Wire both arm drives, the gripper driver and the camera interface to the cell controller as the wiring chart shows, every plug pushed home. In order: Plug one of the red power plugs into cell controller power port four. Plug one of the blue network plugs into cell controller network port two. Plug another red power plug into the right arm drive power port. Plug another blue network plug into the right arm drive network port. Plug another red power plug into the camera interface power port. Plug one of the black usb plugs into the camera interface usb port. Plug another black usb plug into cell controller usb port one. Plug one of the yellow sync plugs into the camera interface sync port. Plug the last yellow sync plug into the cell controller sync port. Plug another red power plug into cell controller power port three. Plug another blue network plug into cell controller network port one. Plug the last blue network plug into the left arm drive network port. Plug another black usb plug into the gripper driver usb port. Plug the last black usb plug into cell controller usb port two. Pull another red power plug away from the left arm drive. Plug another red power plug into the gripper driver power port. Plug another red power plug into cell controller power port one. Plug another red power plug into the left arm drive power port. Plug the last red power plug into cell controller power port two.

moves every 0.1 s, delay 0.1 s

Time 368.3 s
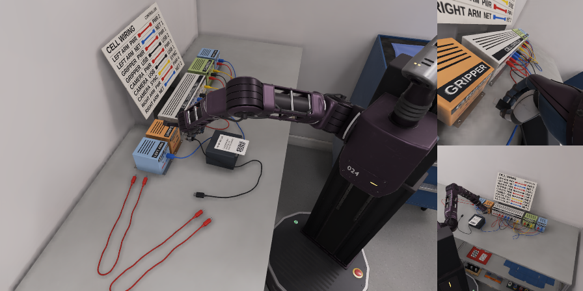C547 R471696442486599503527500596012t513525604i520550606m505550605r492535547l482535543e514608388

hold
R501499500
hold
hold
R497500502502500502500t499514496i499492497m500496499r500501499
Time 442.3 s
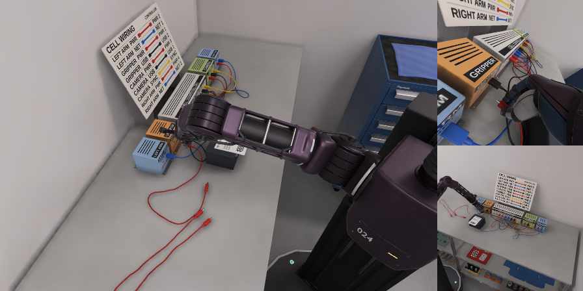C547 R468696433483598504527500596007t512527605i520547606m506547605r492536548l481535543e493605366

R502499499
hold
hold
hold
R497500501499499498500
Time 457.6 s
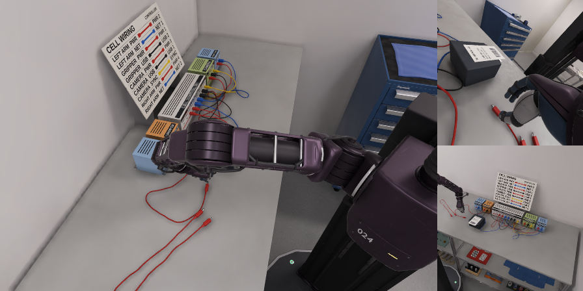C547 R485690387499598519600500505025t512521604i520558605m505559605r492534556l482533550e494601341

R504512493500514500500
R501507498
R501502499
hold
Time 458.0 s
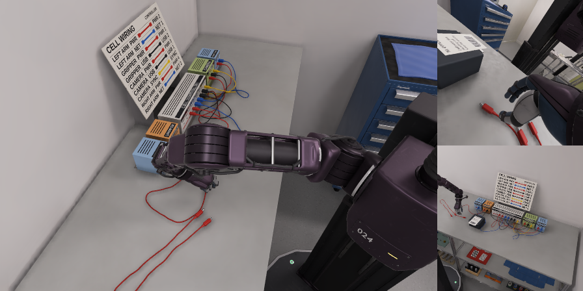C547 R486694385502598519599500488025t512521604i520558605m505559605r492534556l482533550e493604343

hold
hold
R502505505
R502511509499501500500
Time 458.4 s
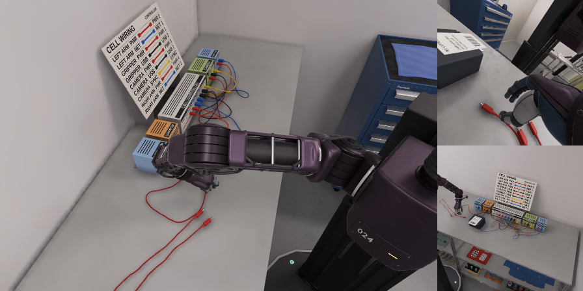C547 R486694385502598519599500489025t512521604i520558605m505559605r492534556l482533550e493604343

R502517512
R502518512500502501500
R502518509
R502517505
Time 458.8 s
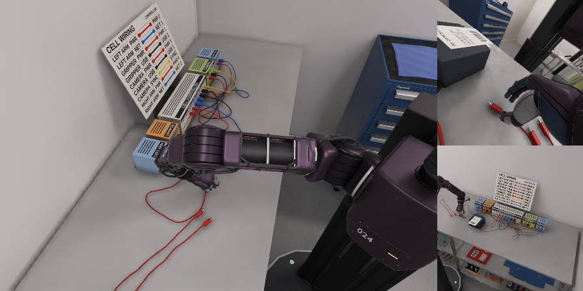C547 R487701390502598519599500486025t512521604i520558605m505559605r492534556l482533550e491610348

R501514502
R501511500
R501506500
hold
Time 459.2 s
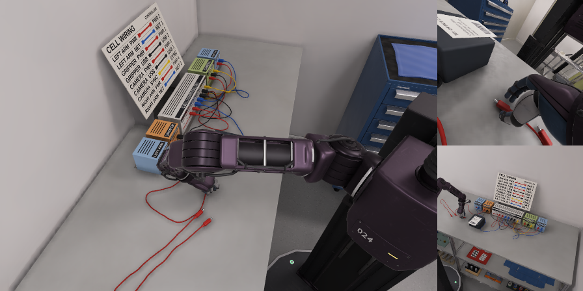C547 R487706390502598519599500486025t512521604i520558605m505559605r492534556l482533550e490614349

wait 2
R501501499t500504500i500496500m500495500
R500502499
Ri500496500m500495500
R501500499t500503500i500496500m500494499
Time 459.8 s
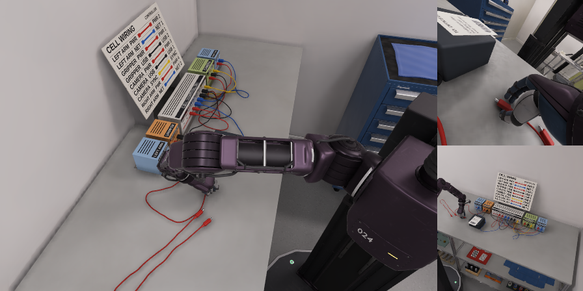C547 R486707390502598519599500487018t512524604i520555605m505554605r492534556l482533550e490615349

Rt500503500i500496500m500494499
Ri500496500m500495500
Rt500503500i500495500m500496500
Rt500501500i500495500m500501500
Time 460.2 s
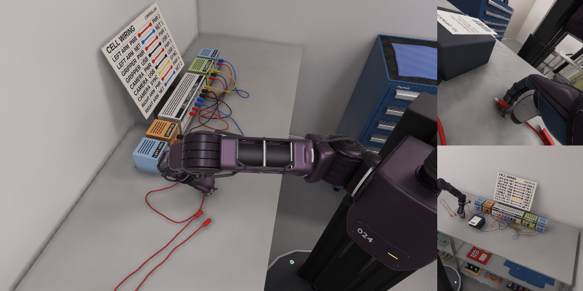C547 R486707390502598519599500486011t513526604i520551605m506549605r492534556l482533550e490615349

Rt500499500i500495500m500501500
Rt500503499i499499499m500498499
Rt501509498i499498499m499495499r500500498l500500499
Rt502514496i499496498m499493497l500500498
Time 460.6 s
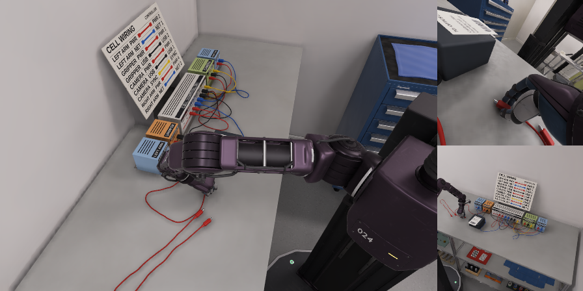C547 R486707390502598519599500486010t512526604i520548605m506549605r492533556l482533550e490615349

Rt502514496i499495498r500500497
R501496500i499493498m500493497l501500498
R500484500r500500498l501500498e502487502
R497472503500496500500r500500498
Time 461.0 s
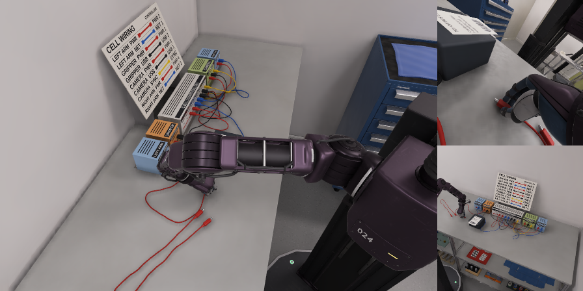C547 R486706390502598519599500486007t513528604i520548605m505548605r492533553l482533548e490613349

R489467512500487500500t501513496r500500498l500500498
R481470521500478499500
R477477528500472499500r500500498l500500498
R477482533500470500500
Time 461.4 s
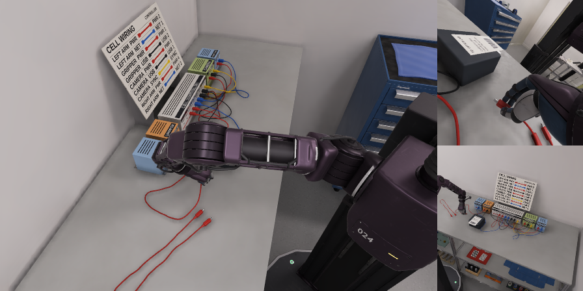C547 R481694396499598518600500507007t513528604i520548605m506548605r492533551l482533546e492607349

R483486541501470501500
R490488549501471501500r500501498l500501499
R498491555501473500500
R504494558500474500500
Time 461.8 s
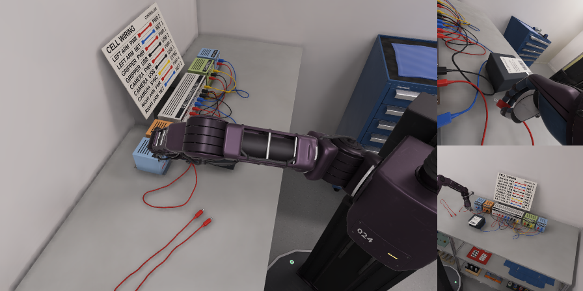C547 R474689412492598517589500545007t513528604i520548605m506548605r492534549l482534544e492605355

R508497559500473500500
R511498559500472501500
R512500558500472501500
R513503558500472501500
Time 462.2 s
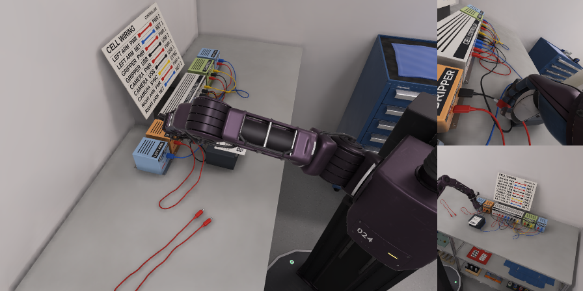C547 R475688436486598512567500575007t513528604i520548605m506548605r492534548l482534544e495602369

R510509555501472500500
R506514549501473500500
R500519536501479501500
R497518522501486501500
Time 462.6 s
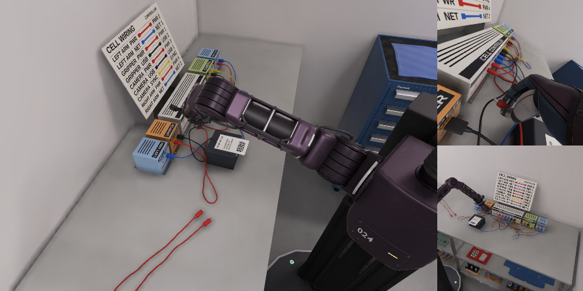C547 R477692456484599506535500594007t513528604i520548606m506547605r492534548l482534544e500606386

R497511510
hold
R500499499500500501500
hold
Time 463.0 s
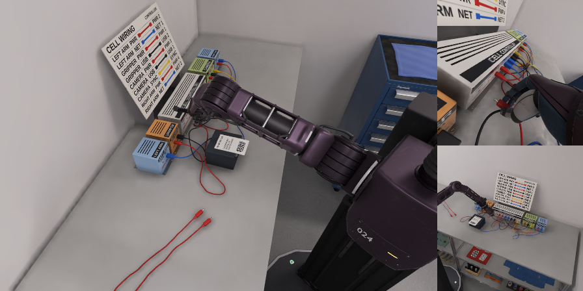C547 R476696460483598505527500596007t513528604i520548606m506547605r492534548l482534544e500609389

hold
R501500499
hold
hold
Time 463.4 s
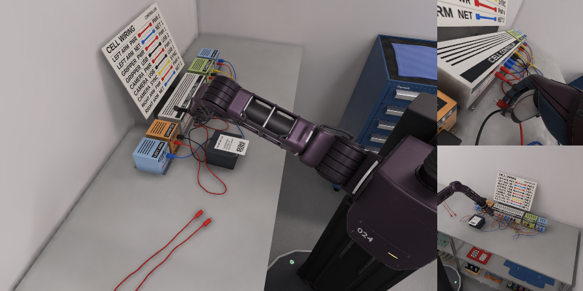C547 R476696460482598505527500596007t513528604i520548606m506547605r492534548l482534544e500609389

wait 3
R500499499
hold
hold
R500500499500499500500
R495501501500498499500
R490502503500497499500
R488502505500497499500
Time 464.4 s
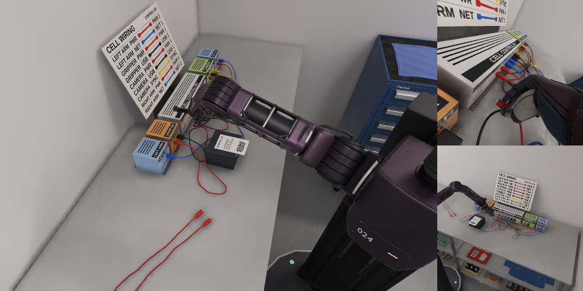C547 R475696461483598504526500597007t513528604i520548606m506547605r492534548l482534544e501610390

R489501504500497500500t500513496r500501499l500501499
R490500503
R492500502
R493499502501499500500
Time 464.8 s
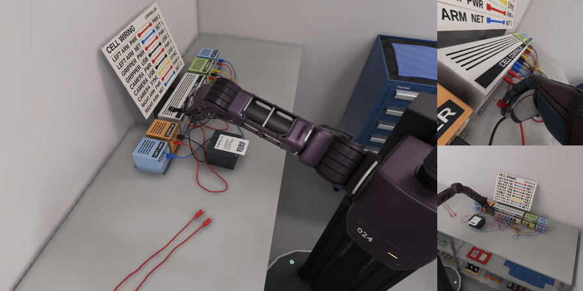C547 R470697462483599504523500597007t513528604i520548605m506547605r492535547l482535543e501613392

R494499501r499501500
R496499500
R497499500
R497499500
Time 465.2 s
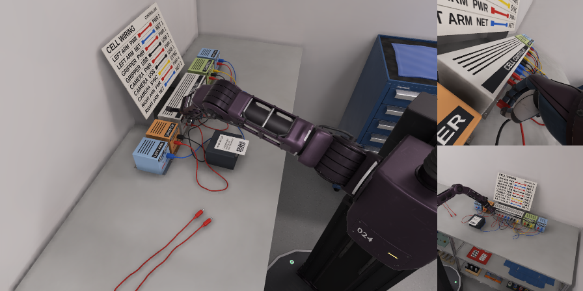C547 R468697463483599504522499598007t513528604i520548605m506547605r491536547l482535543e501614393

R497500499
hold
R498499499
hold
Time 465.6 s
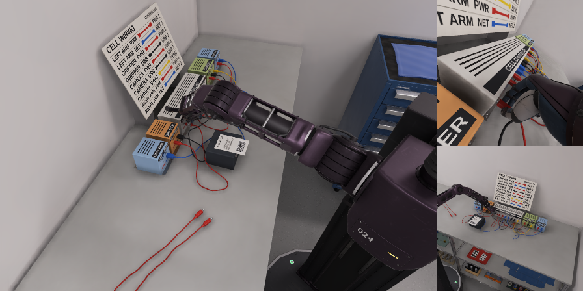C547 R467697463484599504522499598007t512528604i520548605m505547605r491536547l482535543e501615393

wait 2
Rt502520493i498491496m499491496
Rt503525489i497488494m499488494
R497500499
R495500499t503526489i497487495m499487494
